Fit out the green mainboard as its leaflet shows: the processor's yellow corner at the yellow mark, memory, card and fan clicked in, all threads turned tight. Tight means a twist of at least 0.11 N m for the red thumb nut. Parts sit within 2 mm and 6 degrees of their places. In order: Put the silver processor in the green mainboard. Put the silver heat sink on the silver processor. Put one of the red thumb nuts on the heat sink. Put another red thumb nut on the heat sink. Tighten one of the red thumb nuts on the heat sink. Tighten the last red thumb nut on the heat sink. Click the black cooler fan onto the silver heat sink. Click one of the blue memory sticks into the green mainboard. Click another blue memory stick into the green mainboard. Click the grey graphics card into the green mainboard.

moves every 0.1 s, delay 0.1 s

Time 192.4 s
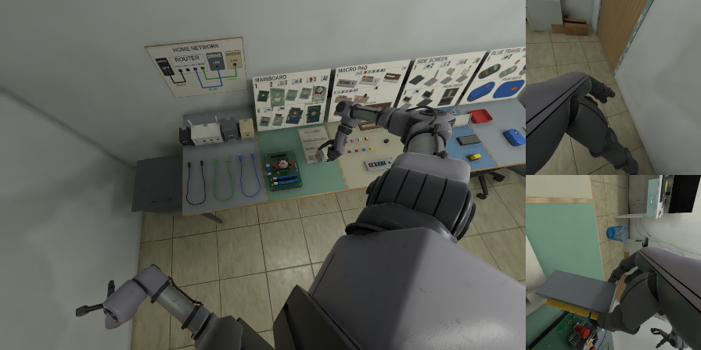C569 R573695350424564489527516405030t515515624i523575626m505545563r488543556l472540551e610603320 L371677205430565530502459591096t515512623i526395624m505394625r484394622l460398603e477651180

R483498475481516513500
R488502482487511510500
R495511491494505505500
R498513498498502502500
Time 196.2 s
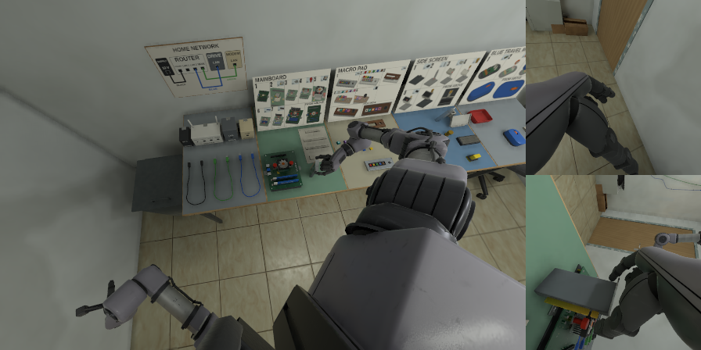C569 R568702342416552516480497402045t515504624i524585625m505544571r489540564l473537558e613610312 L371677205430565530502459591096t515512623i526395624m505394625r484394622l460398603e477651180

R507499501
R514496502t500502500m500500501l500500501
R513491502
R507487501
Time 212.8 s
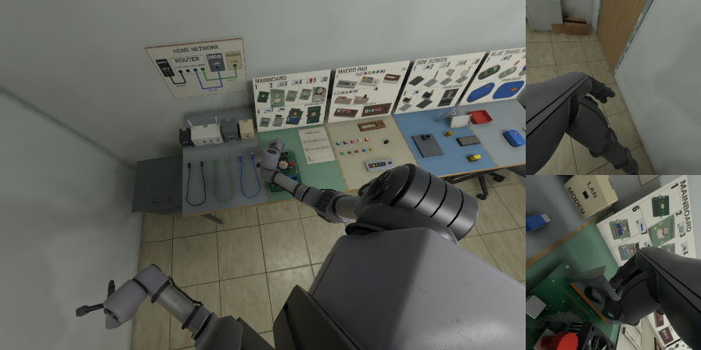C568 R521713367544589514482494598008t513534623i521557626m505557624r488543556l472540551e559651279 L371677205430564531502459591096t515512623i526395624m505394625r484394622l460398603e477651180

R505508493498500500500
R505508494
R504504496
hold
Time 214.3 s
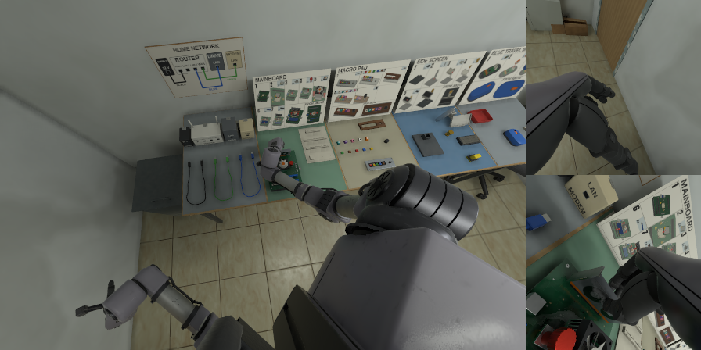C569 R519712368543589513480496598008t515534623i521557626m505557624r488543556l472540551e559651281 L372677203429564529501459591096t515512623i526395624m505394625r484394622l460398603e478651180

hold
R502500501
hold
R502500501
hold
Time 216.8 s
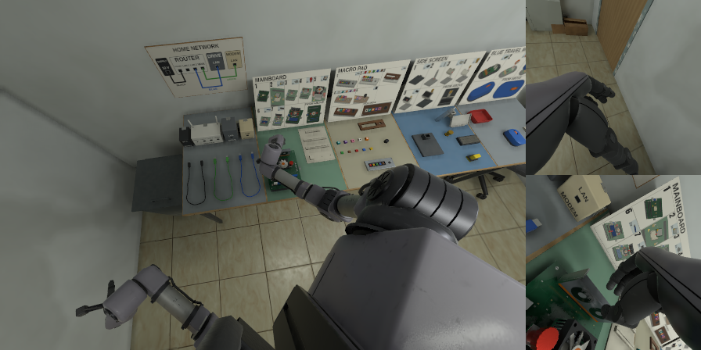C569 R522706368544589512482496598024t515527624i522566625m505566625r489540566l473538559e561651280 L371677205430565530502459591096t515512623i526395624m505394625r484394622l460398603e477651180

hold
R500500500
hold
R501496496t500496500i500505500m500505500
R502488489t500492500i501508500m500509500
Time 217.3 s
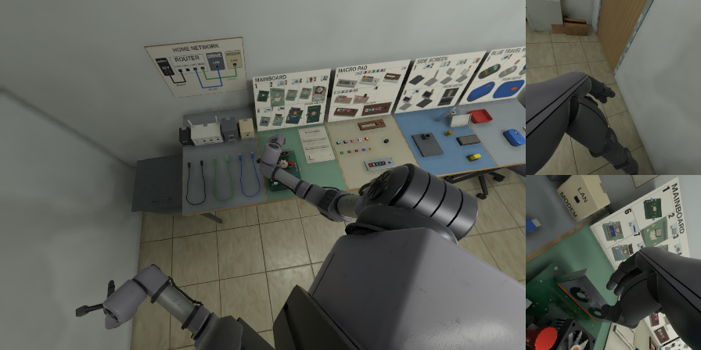C569 R522705367544589512482496598025t515527624i522567625m505567625r489540566l473538559e561651280 L371677205430565530502459591096t515512623i526395624m505394625r484394622l460398603e477651180

R504479480500501500500t500489500i501511500m500511500
R506471473t500489500i501511500m500511500
R507467471t500489500i501510500m500511500
R507469473500501500500
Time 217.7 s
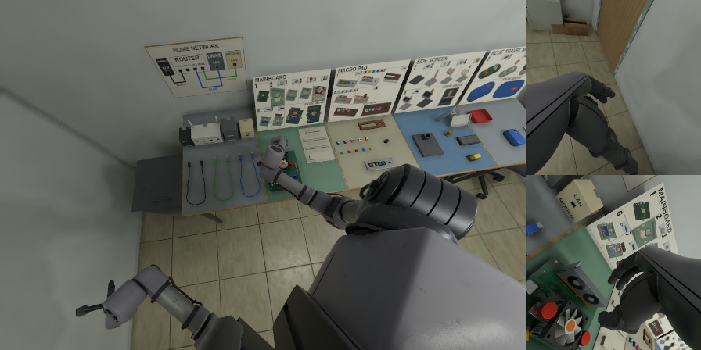C569 R524693357544589512482496598052t515513624i524581625m505581625r489540566l473538559e567652271 L371677205430565530502459591096t515512623i526395624m505394625r484394622l460398603e477651180

R505475478
R503482484
R502489490
hold
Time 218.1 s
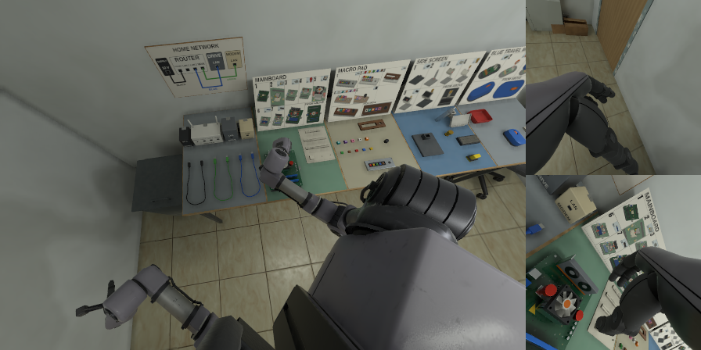C569 R525685349544589511483496598060t515509624i524584625m505585625r489540566l473538559e568652266 L371677205430565530502459591096t515512623i526395624m505394625r484394622l460398603e477651180

R500499500
hold
hold
hold
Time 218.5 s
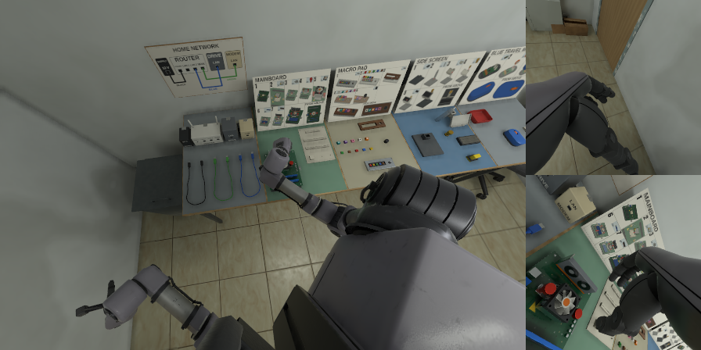C569 R525684349544589511483496598060t514509624i524584625m505585625r489540566l473538559e568652265 L371677205430565530502459591096t515512623i526395624m505394625r484394622l460398603e477651180

hold
hold
hold
hold
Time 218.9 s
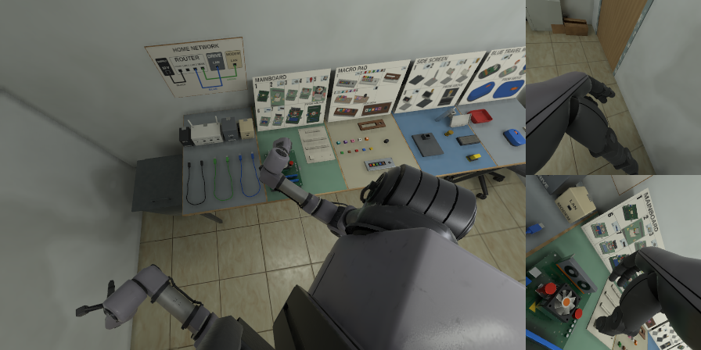C569 R525684349544589511483496598060t514509624i524584625m505585625r489540566l473538559e568652265 L371677205430565530502459591096t515512623i526395624m505394625r484394622l460398603e477651180

hold
hold
hold
hold
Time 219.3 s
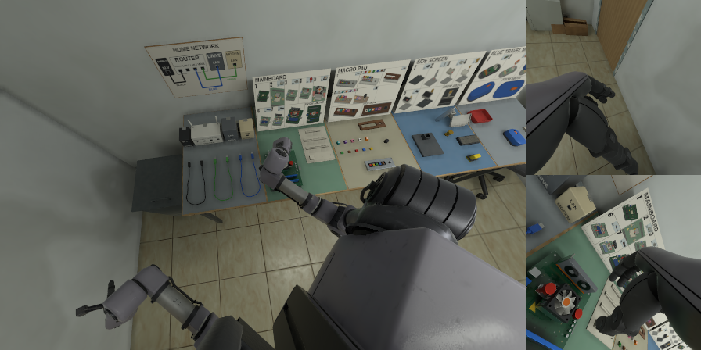C569 R525684349544589511483496598060t514509624i524584625m505585625r489540566l473538559e568652265 L371677205430565530502459591096t515512623i526395624m505394625r484394622l460398603e477651180

done
